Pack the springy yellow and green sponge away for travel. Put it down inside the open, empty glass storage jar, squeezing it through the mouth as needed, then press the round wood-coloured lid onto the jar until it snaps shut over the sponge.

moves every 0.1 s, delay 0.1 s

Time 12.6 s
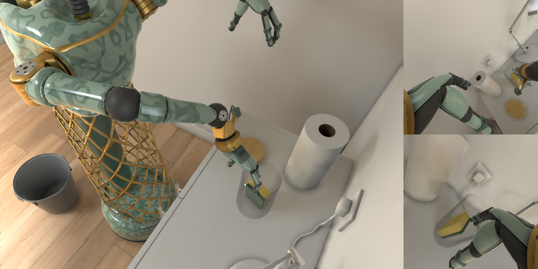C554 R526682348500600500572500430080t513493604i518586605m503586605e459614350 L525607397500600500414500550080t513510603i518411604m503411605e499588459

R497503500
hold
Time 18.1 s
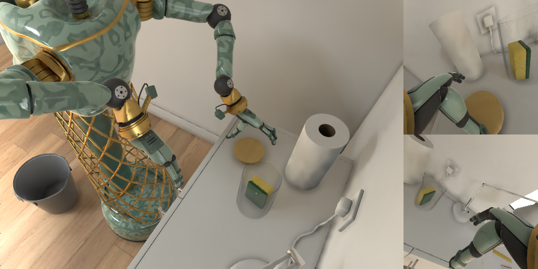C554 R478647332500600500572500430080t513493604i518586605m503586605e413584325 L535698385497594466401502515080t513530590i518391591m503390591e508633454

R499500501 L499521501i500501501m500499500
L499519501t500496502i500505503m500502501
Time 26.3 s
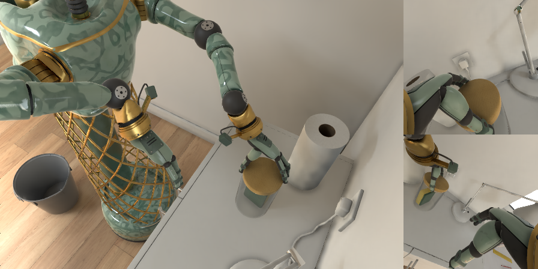C554 R478647332500600500572500430080t513493604i518586605m503586605e413584325 L536670342493594467403502526080t514512602i519404601m503407604e499622418

hold
hold
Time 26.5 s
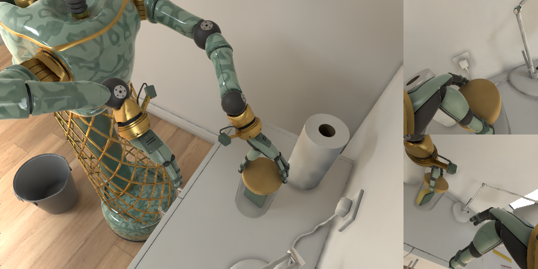C554 R478647332500600500572500430080t513493604i518586605m503586605e413584325 L536670343494594466403503526080t515512602i519404601m503407604e499622418

L499501502t498482502
Lt498487503i499513505m501508501
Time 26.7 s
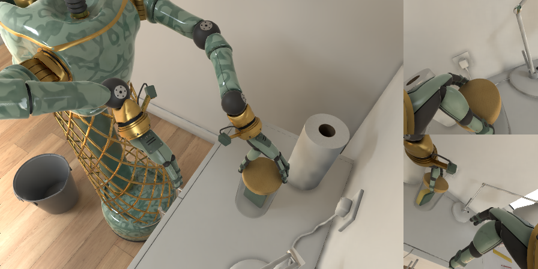C554 R478647332500600500572500430080t513493604i518586605m503586605e413584325 L536670343494594466403503526080t515512602i519404601m503407604e499622418

Lt499496501i500504502m500503500
Lt500501500i500499500m500499500
Lt500502499i500498499m500498499
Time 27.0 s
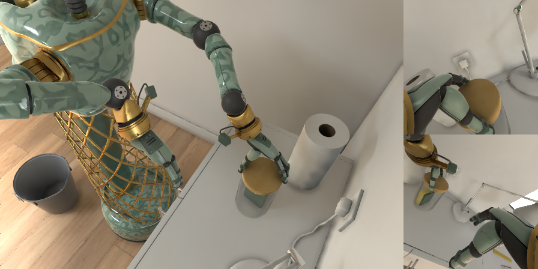C554 R478647332500600500572500430080t513493604i518586605m503586605e413584325 L536670343494594466403503526080t514513602i519402600m502406604e499622417

Lt500502498i500498498m500497498
Lt499502498i500497497m500496497
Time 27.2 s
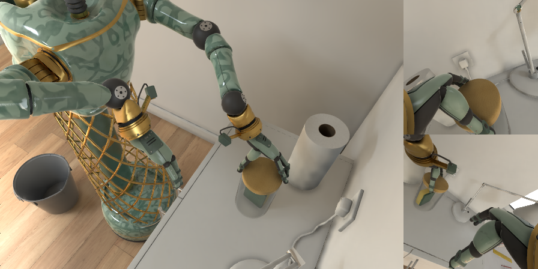C554 R478647332500600500572500430080t513493604i518586605m503586605e413584325 L536670343493594466403503526080t514515601i520401600m502405604e499622417

Lt504510494i499490492m500490493
Lt503512492i498490490m501491493
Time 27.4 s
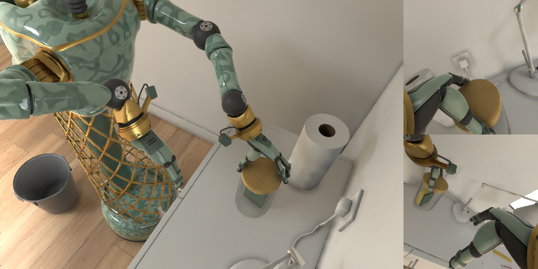C554 R478647332500600500572500430080t513493604i518586605m503586605e413584325 L536671342493594466403503526080t514517600i519401600m502403602e499622417

L498500503t498511491i498493492
Lt496504495i499500498m501498498
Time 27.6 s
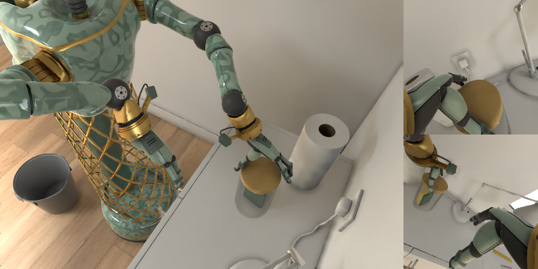C554 R478647332500600500572500430080t513493604i518586605m503586605e413584325 L536671342493594467403502526080t517526595i518394594m503396597e499622417

L498497503t496499500i500502501
L498487503
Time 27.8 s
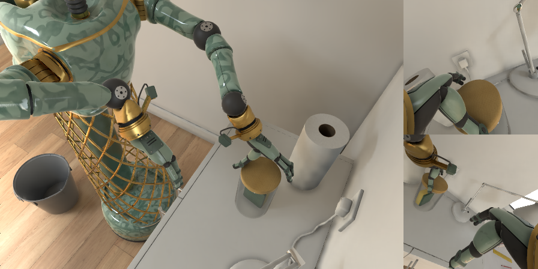C554 R478647332500600500572500430080t513493604i518586605m503586605e413584325 L536671342493594467403502526080t513528591i517394593m503395596e499622417

L498476504
L493466510i500501501
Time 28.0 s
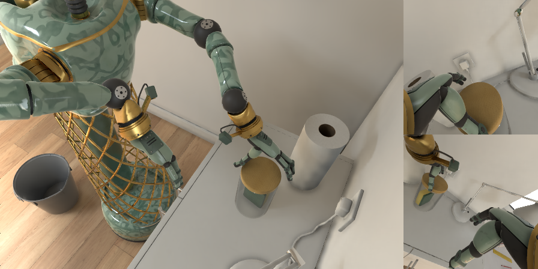C554 R478647332500600500572500430080t513493604i518586605m503586605e413584325 L536667342494594467403502526080t512527593i518395594m503395596e499621418

L487460517
L479465527
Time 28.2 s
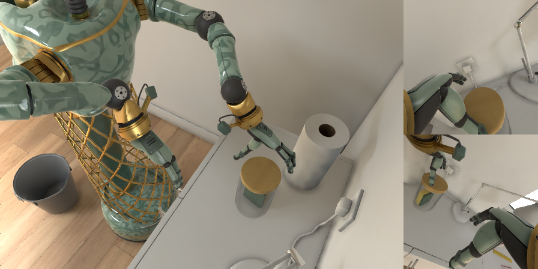C554 R478647332500600500572500430080t513493604i518586605m503586605e413584325 L534659344494594466403503526080t512526593i518395594m503395596e501617420

L473474536
L470480540e510487535
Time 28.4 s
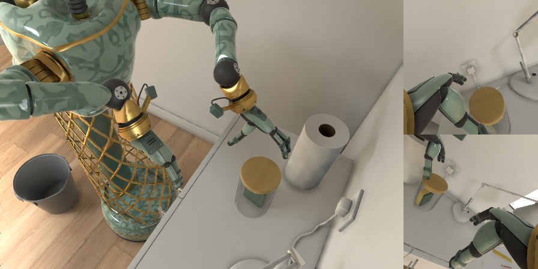C554 R478647332500600500572500430080t513493604i518586605m503586605e413584325 L529652351494594466403503526080t512526594i518396595m503395596e504611427

L471483538e506490530
L477487530e503492522
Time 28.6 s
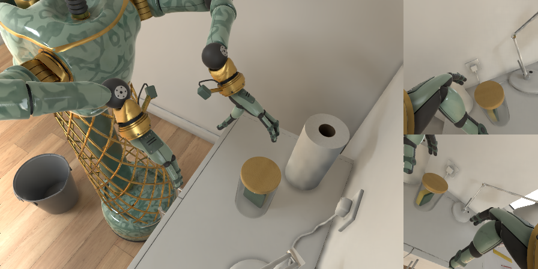C554 R478647332500600500572500430080t513493604i518586605m503586605e413584325 L523648359494594466403503526080t512526594i518396595m503395596e506607435

L484491521e502495515
L491496511
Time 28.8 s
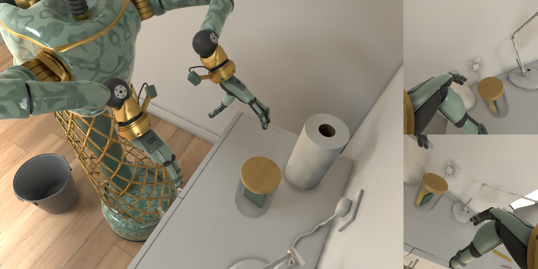C554 R478647333500600500572500430080t513493604i518586605m503586605e413584325 L518645365494594466403503526080t512526594i518396595m503395596e507605441

hold
hold
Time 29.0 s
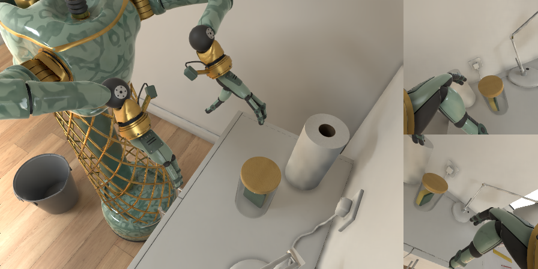C554 R478647332500600500572500430080t513493604i518586605m503586605e413584325 L517644366494594466403503526080t512526594i518396595m503395596e507605443

hold
hold
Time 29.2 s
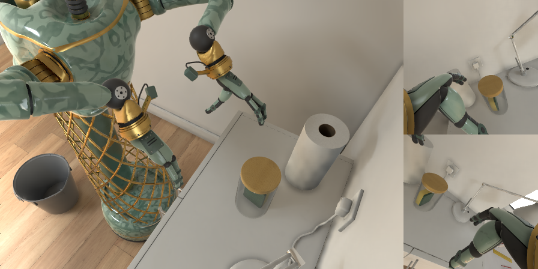C554 R478647332500600500572500430080t513493604i518586605m503586605e413584325 L517645366493594467403502526080t512526594i518396595m503395596e507605443

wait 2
L500499501
hold
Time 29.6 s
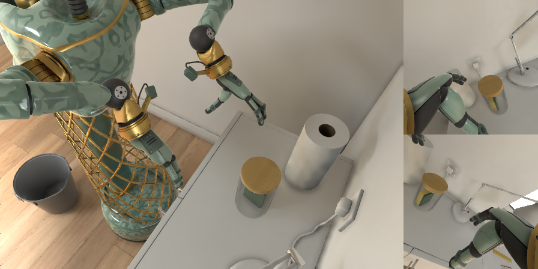C554 R478647332500600500572500430080t513493604i518586605m503586605e413584325 L517645366493594467403502526080t512526594i518396595m503395596e507604443

L499500501
hold
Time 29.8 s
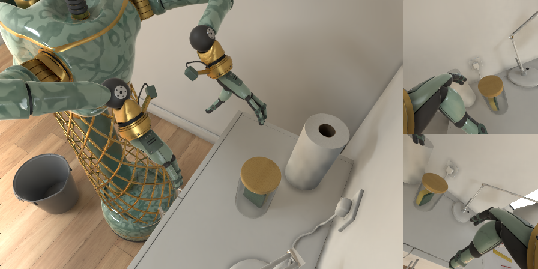C554 R478647332500600500572500430080t513493604i518586605m503586605e413584325 L517644366493594467403502526080t512526594i518396595m503395596e507604443

hold
hold
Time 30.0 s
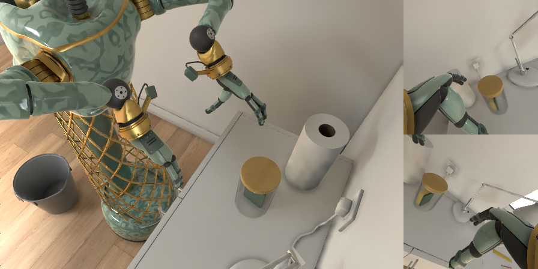C554 R478647332500600500572500430080t513493604i518586605m503586605e413584325 L517644366493594467403502526080t512526594i518396595m503395596e507604443

hold
hold
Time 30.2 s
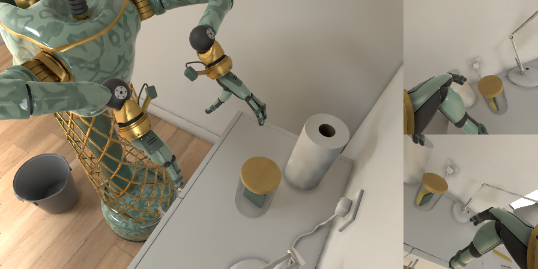C554 R478647332500600500572500430080t513493604i518586605m503586605e413584325 L517644366493594467403502526080t512526594i518396595m503395596e507604443

hold
hold
